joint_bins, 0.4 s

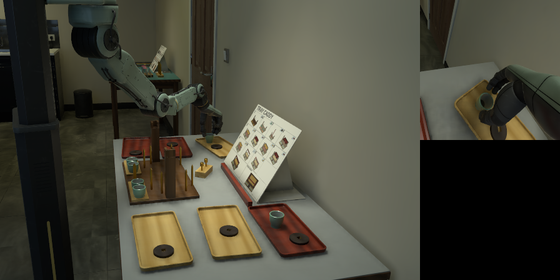R joints -38 44 52 -13 -61 21, 702 461 61, 0 0 -100, 94 34 0, 57, tips 19 18 148, 30 94 149, 8 94 150, -13 49 80. Torso joints 645. Base. Camera -150 -1296 648, 42 86 -31, 90 -43 2

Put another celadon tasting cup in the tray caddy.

128 128 119 127 137 131 127 128 128 128 128 128 128 128 128 128 128 128 128 128 128 128 128
